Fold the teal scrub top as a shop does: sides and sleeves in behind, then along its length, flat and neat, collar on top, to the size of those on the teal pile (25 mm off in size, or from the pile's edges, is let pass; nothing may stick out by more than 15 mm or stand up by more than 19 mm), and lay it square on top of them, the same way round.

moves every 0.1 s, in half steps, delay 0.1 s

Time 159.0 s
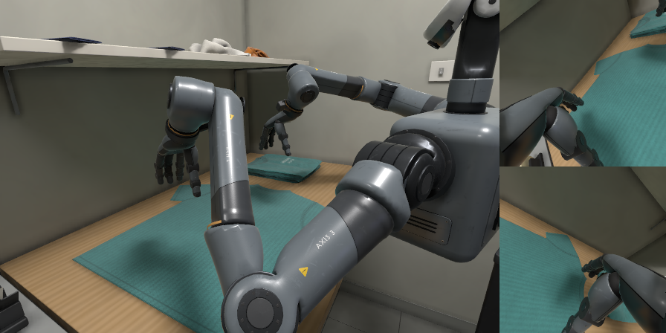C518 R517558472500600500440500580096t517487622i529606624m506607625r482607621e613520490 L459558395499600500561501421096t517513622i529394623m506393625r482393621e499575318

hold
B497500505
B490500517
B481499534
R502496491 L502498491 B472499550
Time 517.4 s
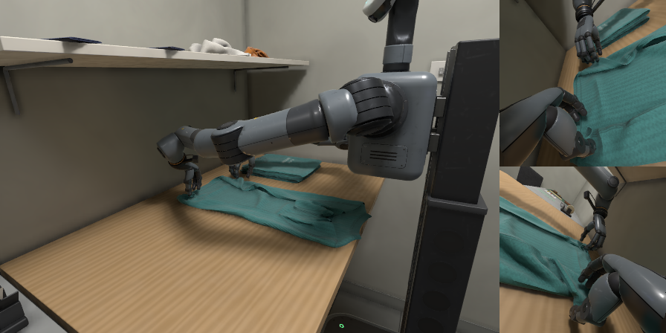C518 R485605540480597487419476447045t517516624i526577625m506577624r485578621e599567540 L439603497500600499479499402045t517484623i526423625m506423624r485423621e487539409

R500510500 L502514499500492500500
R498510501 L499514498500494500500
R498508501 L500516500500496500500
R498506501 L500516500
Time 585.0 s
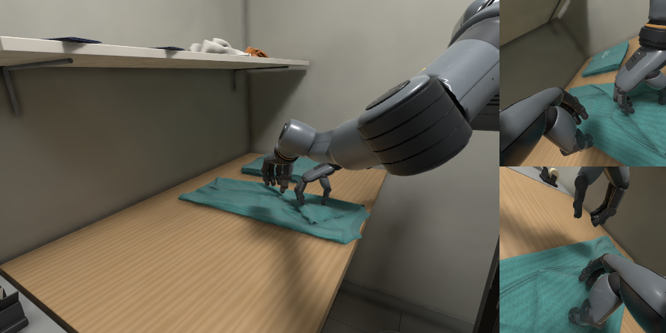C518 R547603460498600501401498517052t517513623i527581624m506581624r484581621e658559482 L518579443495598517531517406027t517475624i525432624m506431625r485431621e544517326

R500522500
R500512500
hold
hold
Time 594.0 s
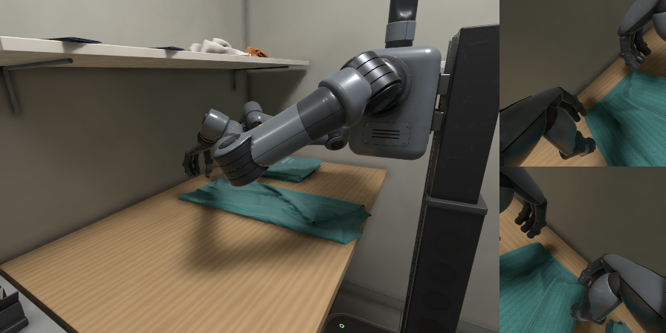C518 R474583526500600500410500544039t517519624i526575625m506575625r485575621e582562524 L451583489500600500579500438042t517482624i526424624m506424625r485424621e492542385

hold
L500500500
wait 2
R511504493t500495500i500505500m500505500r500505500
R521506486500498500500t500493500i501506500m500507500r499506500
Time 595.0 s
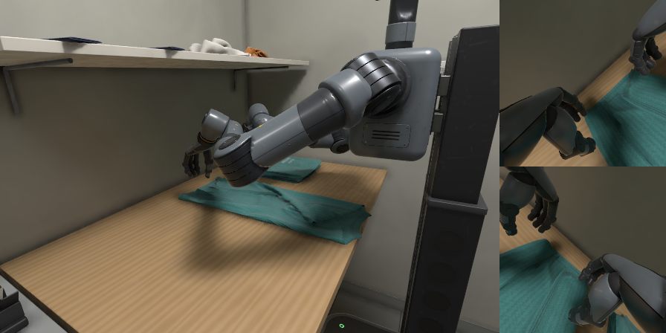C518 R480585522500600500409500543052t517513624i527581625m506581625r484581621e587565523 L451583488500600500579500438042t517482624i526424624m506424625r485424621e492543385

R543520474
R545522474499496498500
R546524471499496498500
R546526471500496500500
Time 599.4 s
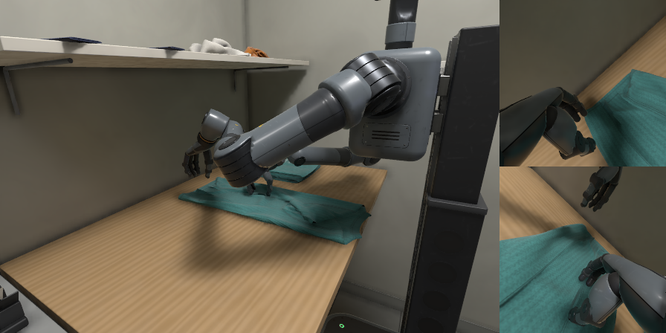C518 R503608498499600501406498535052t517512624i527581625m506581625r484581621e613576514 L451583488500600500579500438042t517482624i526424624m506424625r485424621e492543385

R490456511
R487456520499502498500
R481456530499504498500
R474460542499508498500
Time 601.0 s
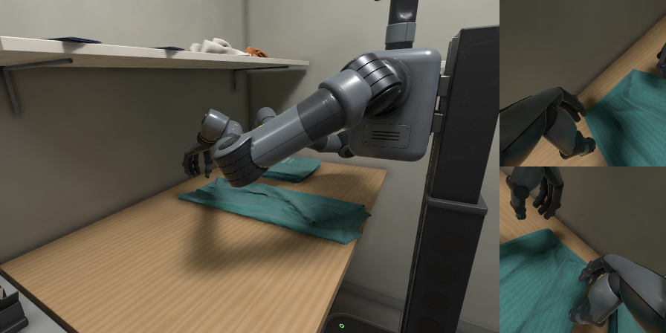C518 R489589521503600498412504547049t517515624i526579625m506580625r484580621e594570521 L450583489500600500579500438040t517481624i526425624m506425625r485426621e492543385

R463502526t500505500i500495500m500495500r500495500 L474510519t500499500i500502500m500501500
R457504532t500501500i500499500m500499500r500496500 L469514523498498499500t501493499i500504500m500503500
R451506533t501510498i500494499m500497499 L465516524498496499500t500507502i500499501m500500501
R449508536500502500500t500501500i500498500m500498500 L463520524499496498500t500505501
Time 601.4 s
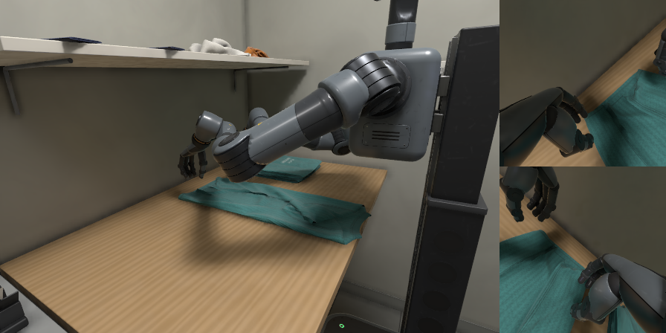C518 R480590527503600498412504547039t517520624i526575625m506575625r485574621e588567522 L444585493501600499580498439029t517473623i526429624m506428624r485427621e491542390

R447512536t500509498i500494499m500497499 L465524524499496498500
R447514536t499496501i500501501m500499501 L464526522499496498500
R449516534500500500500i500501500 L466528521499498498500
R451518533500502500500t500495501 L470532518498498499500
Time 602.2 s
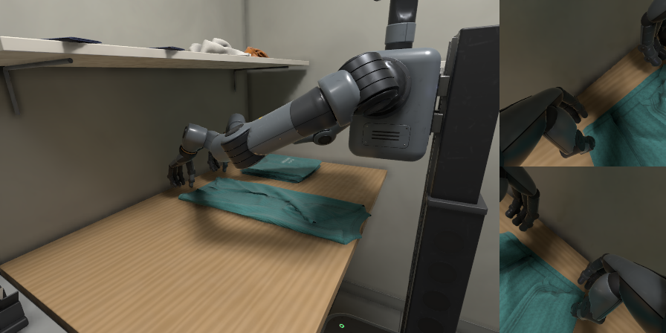C518 R459597541505600497413506549035t517521624i526573625m506573625r485573621e569556521 L431598501505600496582493443035t517479624i526428625m506427625r485427621e493541409

R475534515 L487530507
R482528509 L493524506
R491516506 L497514503
L500502500500500500500
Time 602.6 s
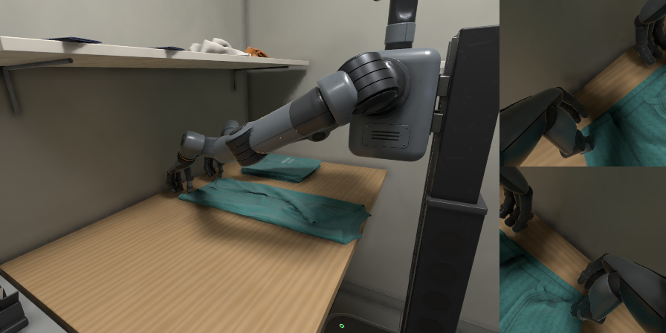C518 R454604544506600496413507549036t517521624i526573625m506573625r485573621e562551518 L429604503506600496582493444035t517479624i526428625m506427625r485427621e496541415

L499498498
R502500499500502500500
hold
hold
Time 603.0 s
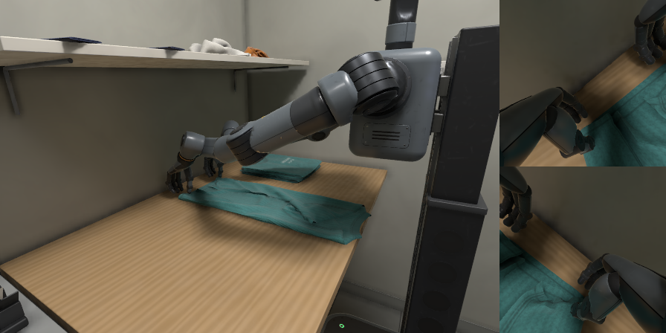C518 R454604544506600496414507550036t517521624i526573625m506573625r485573621e562551518 L429604503506600496582493444035t517479624i526428625m506427625r485427621e496541416

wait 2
R500504500 L500504500
R500510500 L500510500500498500500
R500514500 L500514500
R502514501 L500516500
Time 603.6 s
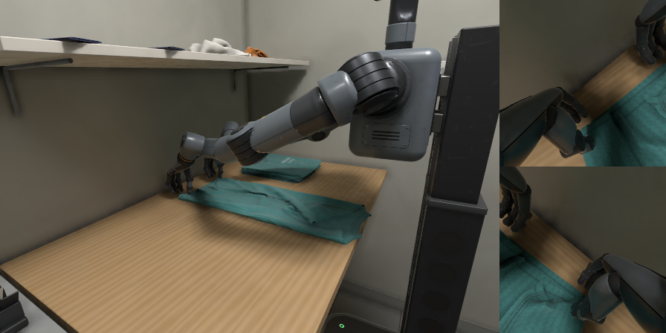C518 R454605544506600496414507550036t517521624i526573625m506573625r485573621e561551517 L429605503506600496583493444035t517479624i526428625m506427625r485427621e496542417

R503516503500502500500 L499516498
R503516503 L499514498500498500500
R501512502 L498514499
R501510502500502500500 L500512500
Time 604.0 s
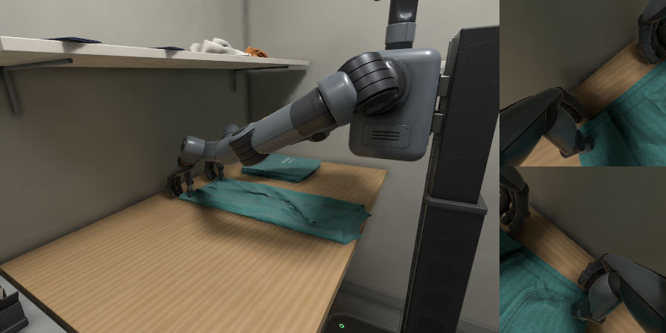C518 R455609545506600496414507551036t517521624i526573625m506573625r485573621e561551516 L428609503506600496583493445035t517479624i526428625m506427625r485427621e497542418

R500506500
Li500499500
L500506500
Li500499500
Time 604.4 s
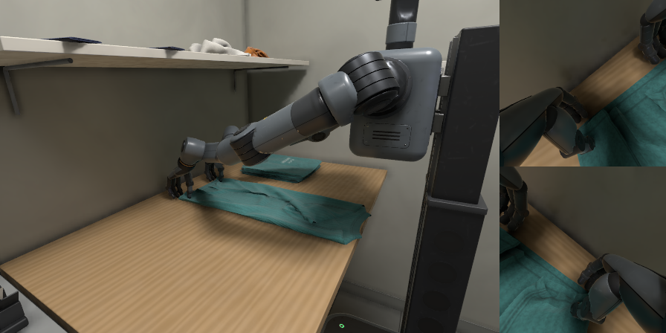C518 R455610545506600496415507552035t517521624i526573625m506573625r485573621e561551516 L428609503506600496584493445036t517480624i526428624m506428625r485427621e498543419

Rt500503500i500497500m500496500r500497500 Lt500496500i500502500m500503500r500503500
R502502499t500506500i500495500m500494500r500495500 L502506499t500494500i500504500m500505500r500506500
R504502499499500498500i500495500 L503506497499500498500m500505500
R504502499499500496500t500505500i500495500m500494500r500495500 L505506497497500497500t500494500i500504500m500505500r501506500
R504502499t500505500i500495500m500494500r500495500 L505504497497500497500t500494500i500504500m500505500r501506500
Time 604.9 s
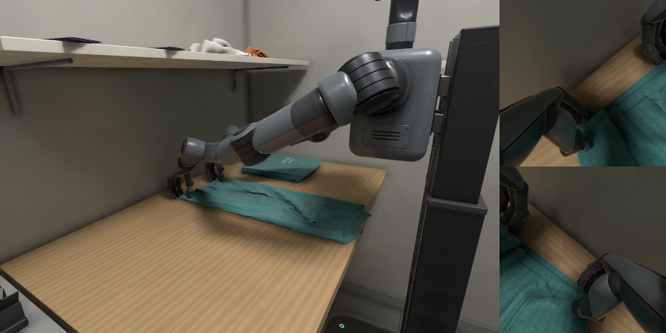C518 R455610545506600496415508552027t517525624i525569625m506568625r485569621e561551516 L428609503506600496584493445029t517476624i526431624m506432625r486432621e498543418

R503502497497500497500t500505500i499495500m500494500r500495500 L505504497497500497500i500504500m500505500r501506500
R503502497t500505500i499495500m500494500r500495500 L505504495497500497500t500494500i500504500m500505500r501506500
R503502497499500496500t500506500i499494500m500494500r500495500 L505504497497500497500t500494500i500505500m500505500r501506500
R506502498499500496500t500506500i499494500m500494500r500495500 L505504497499500496500t500494500m500506500r501506500
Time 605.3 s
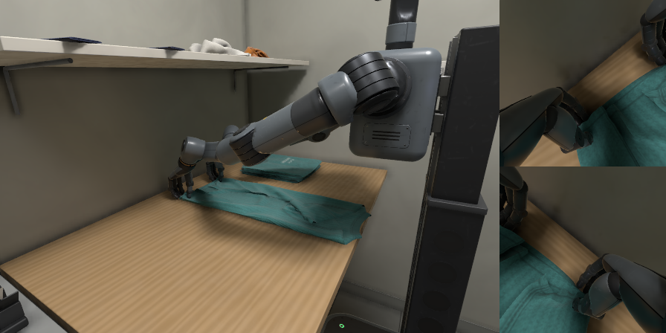C518 R456610544509599495415510552016t517529624i525563625m506561625r486563621e561551516 L430609502508600494583490446019t517471624i525435625m506437625r486439621e497542418

R503502497t500506500i499494500m500494500r500495500 L505504497499500496500t500494499i500505500m500506499r501506499
R504502499498500499500t500506499i499494499m500493499r500495500 L505504497497500497500t500493499i500505500m500506499r501506499
R504502499497500497500t500507499i499494499m500493499r500495500 L505502497497500497500t500493500i500505500m500506500r501506500
R504502499t500507499i499494500m500493499r500495500 L505502497i500505500
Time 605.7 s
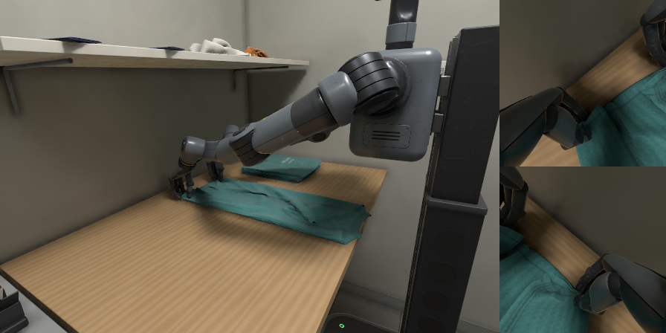C518 R457610543511599493415512551005t517535624i524557625m506555626r487557621e561551516 L431609501510599493583488446007t517465624i525440625m506444625r487447621e497542418

R501500498t500502500i499494500m500493499r500495500 Lt500493500i499506500m500506500r500504500
Rt500502499i499492498m500497498r500495500 Lt500497499i499507500m500507499
Rt502520494i499488496m500492496r500495500 Li499508499
Rt504536485i498481492m500488494 Li499509498m500503498
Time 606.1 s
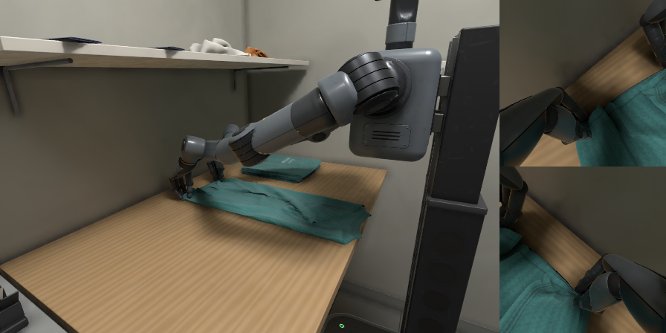C518 R458610543512599493415514551003t516533625i524553626m506552626r487551621e561551516 L431609501511599493583487446003t517464625i524443626m506447626r487452621e497543417

R500502500t507546476i498475487m500484492 Lt502477493i499511495m500507496
Rm500484491 Lt505462484i499518491m500511494
Lt507452475i498524487m500514492
hold
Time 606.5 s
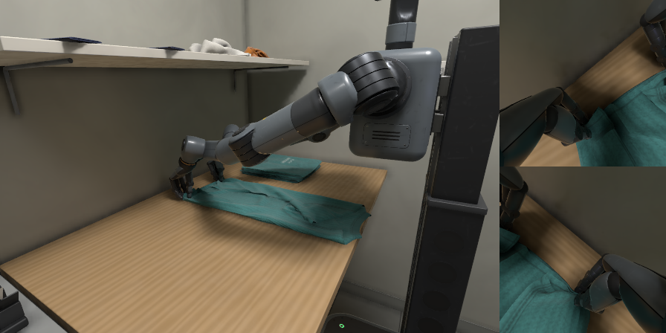C518 R458610543512599493415514551000t516536625i524552625m506552627r487548621e562551516 L431609501511599493583487446000t516462625i524446625m506448626r487452621e497543417

R502496499 L501500498500498500500
R503490497503502503500 L503494495501496502500e493498479
R507482496504504507500m500483490 L507484494503498505500
R511476495504502507500t507544476 L509476496504500507500m500516491
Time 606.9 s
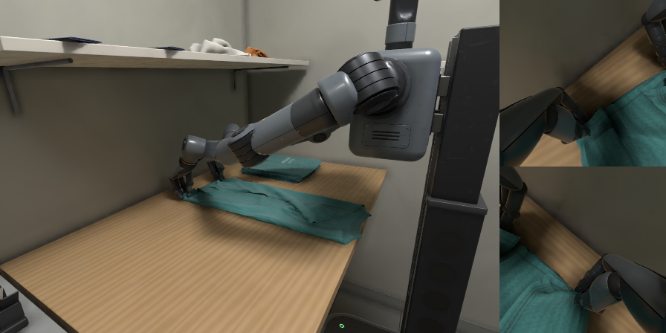C518 R458609543511599493415512552000t516536625i524552625m506553627r487548621e563553517 L432609500511599493584487447000t516460624i524445626m506447626r487452621e496543415

R513470493504500507500e527514518 L513472493506500507500
R513470493504500507500 L514472492506500507500
R513474493504500507500 L512474491504500507500
R511476493504500507500 L511476493504500507500
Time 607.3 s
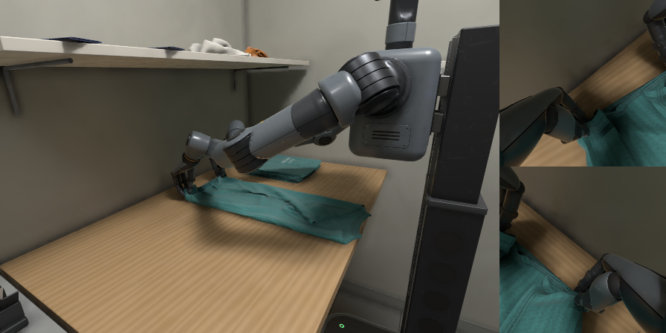C518 R461603541505600497415506553000t516536625i524552625m506553627r487548621e569556520 L434603499505600497585494447000t515459624i524446626m506447626r487452621e494544407

R511480493503500505500 L511478493503500505500
R511482493503500503500 L511484493503500503500
R505488497503500503500 L505490497
L502496499501500502500
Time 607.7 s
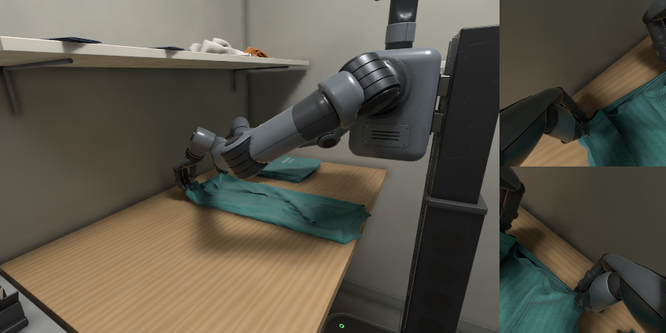C518 R463598540501600500415501553000t516536625i524552625m506553627r487548621e573559521 L436598498501600500585499447000t515459624i524446626m506447626r487452621e494545401

hold
hold
hold
hold
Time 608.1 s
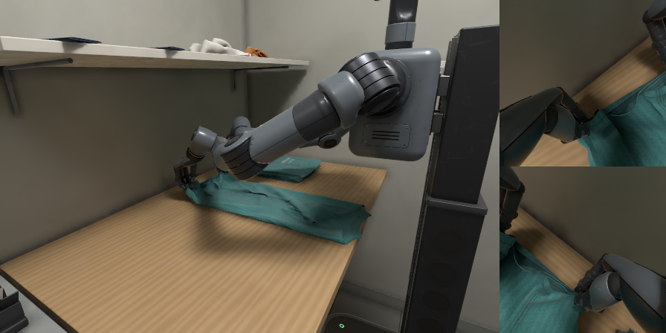C518 R463598540500600500415500553000t516536624i524552625m506553627r487548621e574559521 L436598498500600500585500447000t515459624i524446626m506447626r487452621e494545401

R507490496501500502500 L507490496501500502500
R514480492503500505500 L514480492503500505500
R524470488504500507500 L521472486506500507500
R527466485504500509500 L523466484506500509500
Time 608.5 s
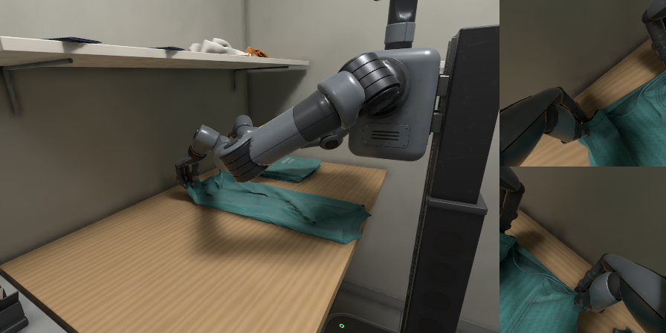C518 R465595539497600502415497553000t516536624i524552625m506553627r487548621e576561522 L438595497497600502585503447000t515459624i524446626m506447626r487452621e494545398

R527464485506500509500 L525464483504500509500
R525466485506500509500 L525466483504500509500
R522472488504500507500 L521472486504500507500
R516478492503500505500 L516478490503500505500
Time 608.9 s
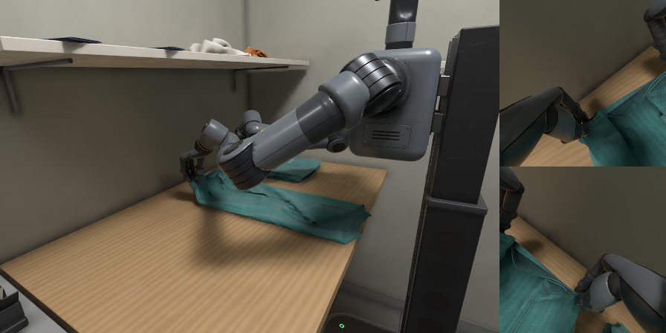C518 R470588536490599506416489553000t516536624i524552625m506553627r487548621e583564523 L443588493490599506584511447000t515459624i524446626m506447626r487452621e494547390

R509486496503500503500 L509488494
hold
L500500500500500500500
hold
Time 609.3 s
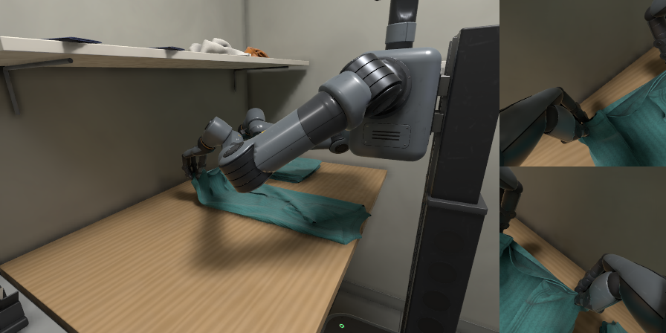C518 R472585535488599508416486553000t516537624i524552625m506553627r487548621e586565523 L445586492489599507584514448000t515459624i524446626m506447626r487452621e494547387

hold
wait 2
R509496494501500504500 L507494494501500504500
R517490487503500505500 L516490490503500505500e500498477
R525484483504500507500 L527486483506500507500
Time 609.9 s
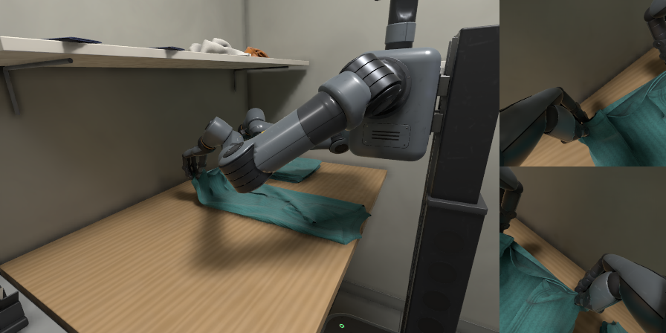C518 R472585535487599508416485553000t516537624i524552625m506553627r487548621e586566523 L445585492488599508584515448000t515459624i524446626m506447626r487452621e494547386

R530482482506500509500 L530482482506500509500
R532482481506500509500 L532482479504500509500
R530484482504500509500 L530484482504500509500
R527486485504500507500e530508503 L527486485504500509500
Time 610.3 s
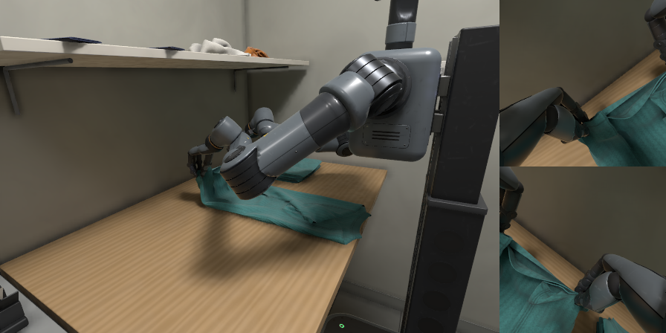C518 R478582531481598512417478552000t516537624i524552625m506553627r487548621e593569522 L451582488481598512583522448000t515459624i524446626m506447626r487452621e496548380

R521488486503500505500e523504502 L519488487504500507500
R511492493503500503500 L511494493
R503500497
hold
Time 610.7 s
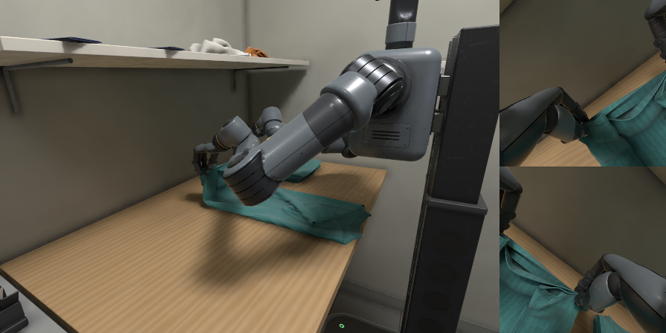C518 R482579528477596514418473551000t516537624i524552625m506553627r487548621e598570522 L455579485476596515582528449000t515459624i524446626m506447626r487452621e497549375

L500502500
L502500499
R500492500e500494500 L502492499e499492498
R500478500e500480500 L500478500e499478498
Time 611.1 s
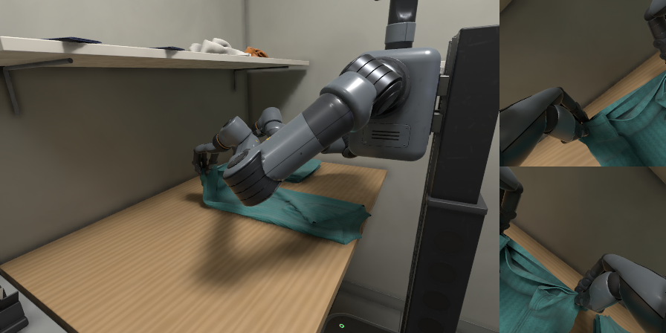C518 R482579528477596515418473551000t516537624i524552625m506553627r487548621e598570522 L455579485477596515582527449000t515459624i524446626m506447626r487452621e497549375

R500462500e501464502 L500464500e499464498
R502452499e499456502 L500452500e499456498
R502446499e498456501 L502446499e498454499
R500450500e498458501 L500450500e498456499
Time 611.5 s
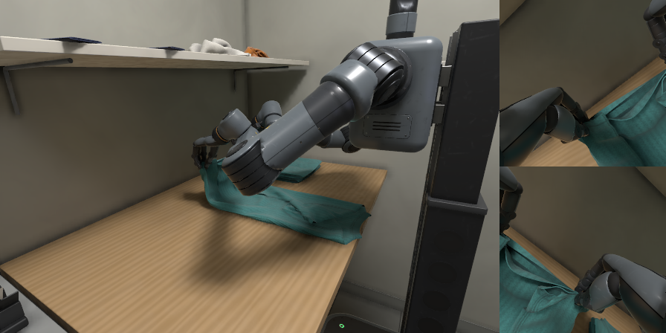C518 R482572528477596515418473551000t516537624i524552625m506553627r487548621e598564522 L455572485477596515582527449000t515459624i524446626m506447626r487452621e497542375

R500460500e500460500 L500460500e500460500
R500462500e502460499 L498462499e502460499
R500460500e502458499 L500460500e501458498
R500462500e502458499 L500462500e502458499
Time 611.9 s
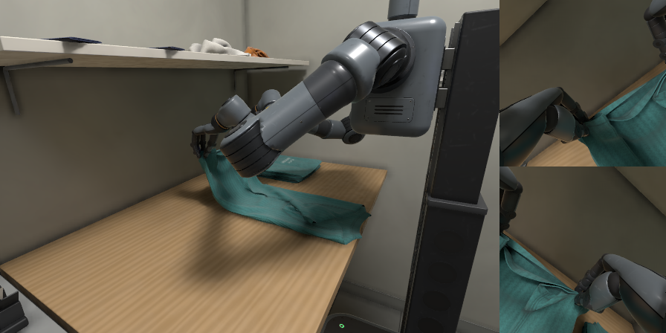C518 R482562528477596515418473551000t516537624i524552625m506553627r487548621e597555522 L455562485477596515582527449000t515459624i524446626m506447626r487452621e497533375

R502474499e506464498 L502474499e502466499
hold
R500500500
hold
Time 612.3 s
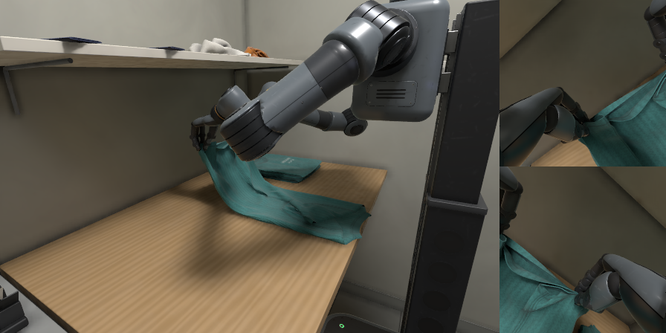C518 R483557528477596514418473551000t516537624i524552625m506553627r487548621e598547522 L455557485477596515582528449000t515459624i524446626m506447626r487452621e497526375

hold
hold
hold
L500498500
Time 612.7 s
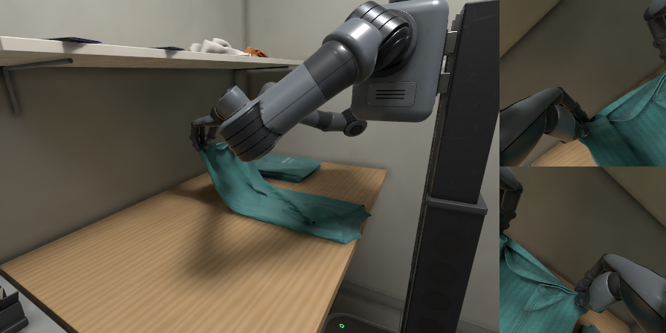C518 R482557528477596515418473551000t516537624i524552625m506553627r487548621e598548522 L455557485477596515582527449000t515459624i524446626m506447626r487452621e497526375

B497500500
B487500500
B472500500
B458500500
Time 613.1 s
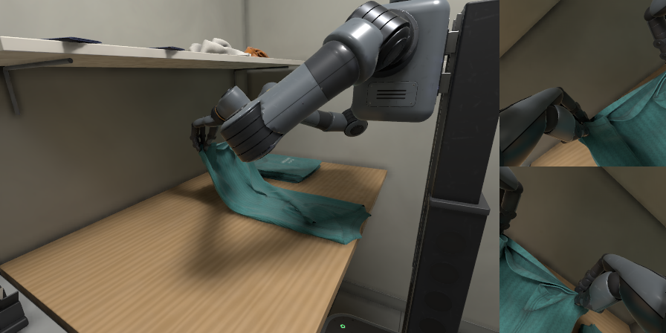C518 R483558527477596514418473551000t516537624i524552625m506553627r487548621e600548521 L456558485477596514582527449000t515459624i524446626m506447626r487452621e499526374

B449500500
B442500500
R505496497501500502500 B439500499
B441500499
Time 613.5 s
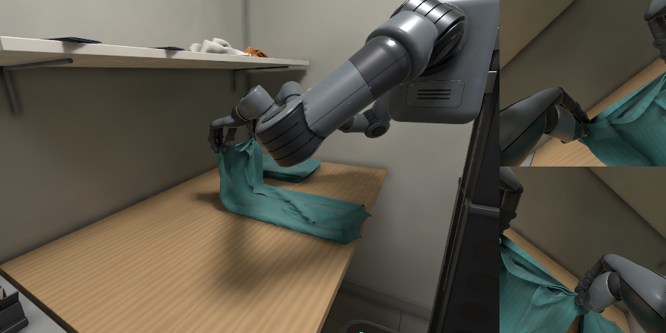C518 R502557516477596515418473551000t516537624i524552625m506553627r487548621e618548510 L476557473477596515582528449000t515459624i524446626m506447626r487452621e517526364

R497502503 B448500499
B457500500
B468500500
B482500500
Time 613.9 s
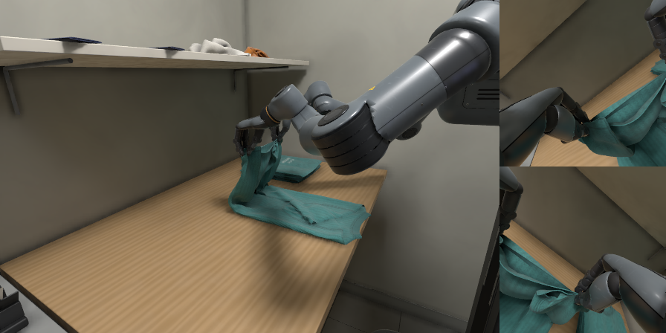C518 R523556505476596515419472551000t516537624i524552625m506553627r487548621e638548499 L496556462476596515581528449000t515459624i524446626m506447626r487452621e537526352

hold
hold
hold
hold
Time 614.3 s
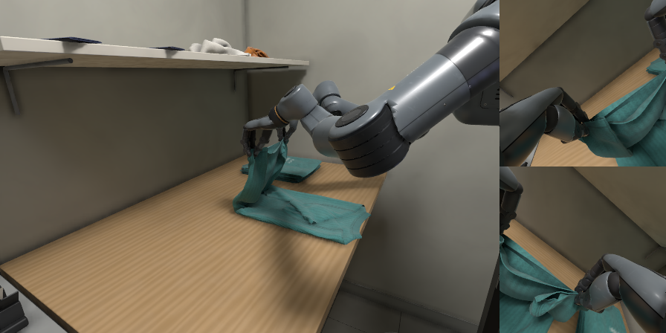C518 R526557503476596515419472551000t516537624i524552625m506553627r487548621e642548496 L499557460477596515582528449000t515459624i524446626m506447626r487452621e541526350

hold
hold
hold
hold
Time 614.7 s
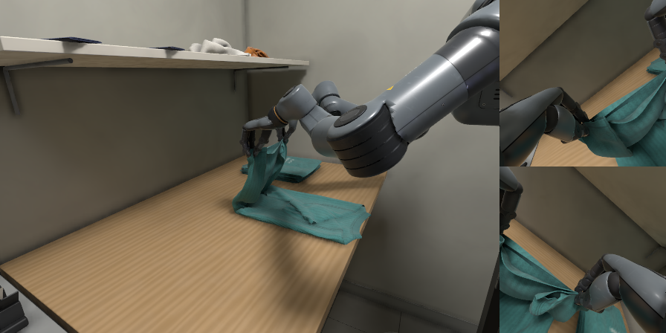C518 R526557503476596515419472551000t516537624i524552625m506553627r487548621e642548496 L499556460477596515582528449000t515459624i524446626m506447626r487452621e541526350

hold
R502492499e500492500 L502492499e500492500
R502476499e500478500 L502476499e500478500
R502464499e500464500 L502464499e500464500
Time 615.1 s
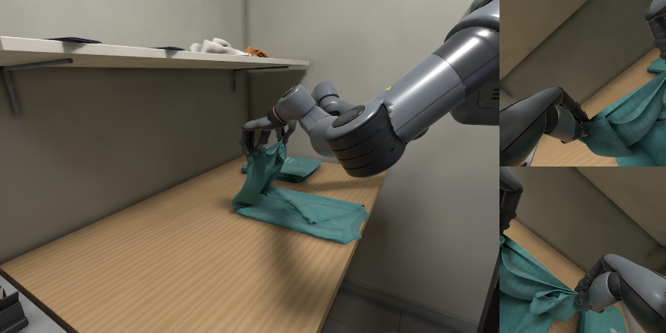C518 R526556503477596515419472551000t516537624i524552625m506553627r487548621e642547496 L499556460477596515582527449000t515459624i524446626m506447626r487452621e541526350

R500464500e500464500 L500464500e500464500
R500476500e500474500 L500476500e500474500
L500490500
hold
